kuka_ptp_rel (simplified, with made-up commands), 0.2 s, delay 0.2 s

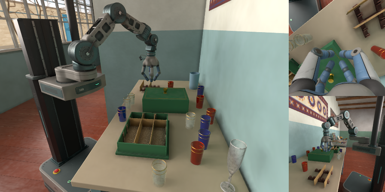R joints 2 -75 40 86 1 54 35, 357 420 155, 0 -2 -100, 79 61 -1, 27, tips 0 -23 157, 23 0 157, 0 23 157, -23 0 157. Torso joints 565. Base. Camera 933 -508 481, -52 76 -39, 83 56 -2

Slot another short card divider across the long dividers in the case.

PTP_REL {A1 -5.60, A2 2.58, A3 4.90, A4 -8.41, A5 -0.16, A6 3.33, A7 -4.00}
GRIP(28.0)
